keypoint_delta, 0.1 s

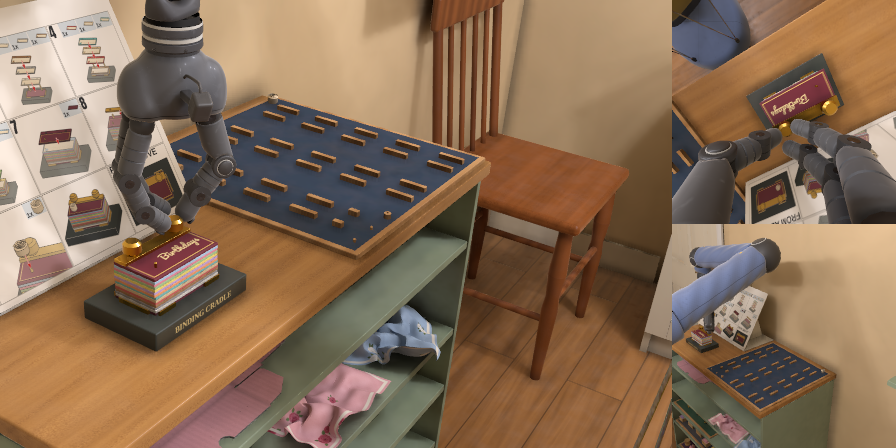R -143 450 876, -1 100 0, -90 -1 -44, 5, tips 0 -14 175, 15 18 177, -15 9 177. Camera 1346, 3 46 89, 100 -7 0

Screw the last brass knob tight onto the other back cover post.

R501502499499501495504501508t500501500i500500500m500500500
